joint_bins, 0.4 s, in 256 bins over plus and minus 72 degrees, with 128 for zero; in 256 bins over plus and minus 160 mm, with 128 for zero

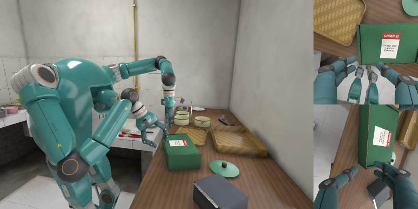R joints 42 19 -31 127 25 -108 30, 426 -38 129, 46 25 -85, 74 42 52, 37, tips 0 -28 145, 12 26 147, -12 26 147. L joints 105 61 -94 113 -85 71 1, 429 150 154, 4 1 -100, 31 -95 0, 47, tips 0 33 146, 12 -31 147, -12 -31 147. Torso joints 473. Base. Camera 596 -640 436, -28 93 -22, 96 29 0

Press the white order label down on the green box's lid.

144 151 132 114 163 134 127 90 128 128 128 128 128 128 128 128 128 131 148 129 141 132 131 121 102 128 128 128 128 128 128 128 128 128 128 128 128 128
